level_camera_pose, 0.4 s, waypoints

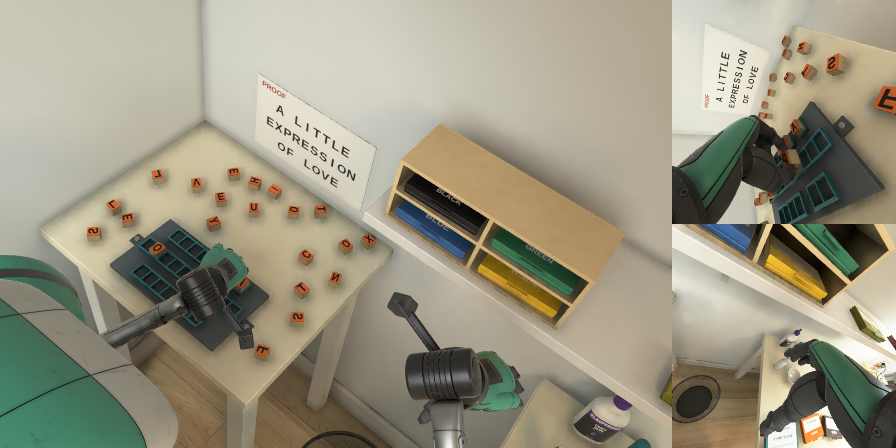R 277 787 354, 0 100 0, 88 0 47, 96, tips 15 -12 123, 21 106 124, 4 106 125, -13 107 122, -28 104 102. L -92 998 642, -38 88 30, -61 0 -79, 9, tips 15 -30 124, 16 -63 125, 7 -45 63, -10 -42 56, -22 -41 51. Base. Camera 1060, 10 77 63, 99 -13 0
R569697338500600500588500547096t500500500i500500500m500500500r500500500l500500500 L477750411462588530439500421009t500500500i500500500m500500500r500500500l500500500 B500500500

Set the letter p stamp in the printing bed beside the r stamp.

L477751411461588528442500418000t502487496i501512496m500501501r500499499
